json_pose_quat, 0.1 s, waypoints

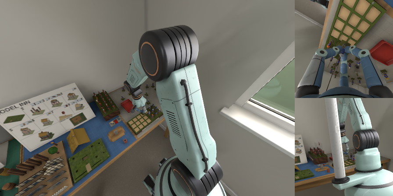R 387 -103 113, -12 -15 -98, 99 -5 -12, 5, tips 0 -12 147, 8 4 146, -9 5 146. Base. Head -41 46. Camera 34 157 698, 53 -45 -72, -65 -76 0
{"arm": {"position": [0.387, -0.103, 0.113], "rotation": [0.011, 0.717, 0.690, -0.096], "gripper": 0.005, "thumb": [0.000, -0.012, 0.147], "index": [0.008, 0.004, 0.146], "middle": [-0.009, 0.005, 0.146]}, "base": [0.000, 0.000, 0.000], "head": [-0.713, 0.801]}

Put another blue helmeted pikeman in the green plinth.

{"arm": {"position": [0.382, -0.112, 0.092], "rotation": [0.014, 0.712, 0.695, -0.098], "gripper": 0.000, "thumb": [0.000, -0.004, 0.143], "index": [0.005, -0.001, 0.143], "middle": [-0.006, 0.000, 0.144]}, "base": [-0.001, 0.000, 0.000]}
